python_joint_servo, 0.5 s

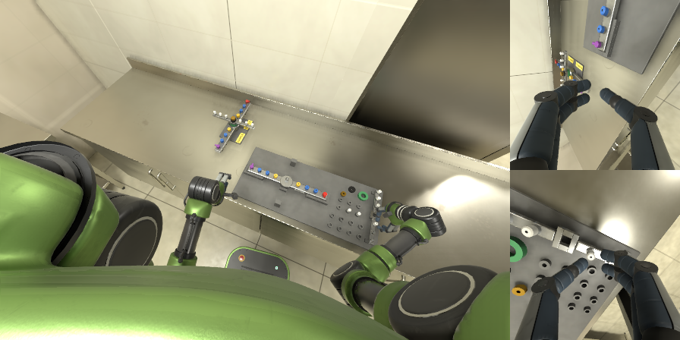R joints 44 4 90 31 -82 112, 417 -487 85, -10 -4 -99, -92 -38 11, 18, tips 0 -19 146, 12 16 146, -12 17 147. L joints 0 -30 136 0 -96 0, 394 219 212, 77 0 -64, -64 0 -77, 13, tips 0 16 145, 12 -14 146, -12 -14 146. Torso joints 824. Base. Camera 94 15 941, 46 12 -88, 24 -97 0
right.servo_j([0.771, 0.073, 1.579, 0.548, -1.423, 1.958])
right.gripper.move(0.018)
right.move_thumb(0.000, -0.019, 0.146)
right.move_index(0.012, 0.016, 0.146)
right.move_middle(-0.012, 0.017, 0.147)
left.servo_j([-0.004, -0.515, 2.369, 0.000, -1.679, 0.004])
left.gripper.move(0.013)
left.move_thumb(0.000, 0.016, 0.145)
left.move_index(0.012, -0.014, 0.146)
left.move_middle(-0.012, -0.014, 0.146)
torso.move(0.824)
base.move(0.000, 0.000, 0.000)

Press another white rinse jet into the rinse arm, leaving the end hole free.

right.servo_j([0.675, 0.033, 1.631, 0.528, -1.365, 2.068])
right.move_thumb(0.000, -0.018, 0.146)
right.move_middle(-0.012, 0.016, 0.147)
left.move_index(0.012, -0.015, 0.147)
left.move_middle(-0.012, -0.015, 0.147)
base.move(0.000, 0.000, -0.001)
